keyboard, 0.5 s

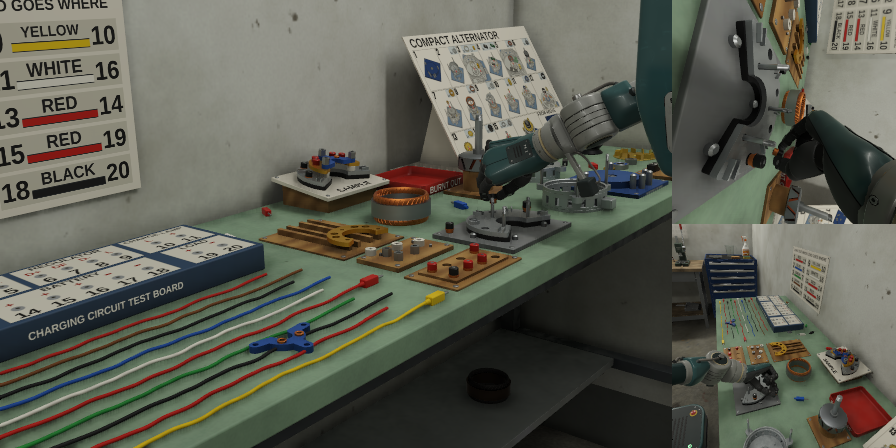R 264 332 1363, -10 66 75, -99 1 -13, 1, tips 15 36 124, 16 60 126, 6 44 68, -10 41 61, -21 40 55. Base. Camera 368, -1 27 96, 100 4 0

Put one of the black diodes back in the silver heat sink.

> f5 x1 thumb 1 0 0 ring 0 0 -1
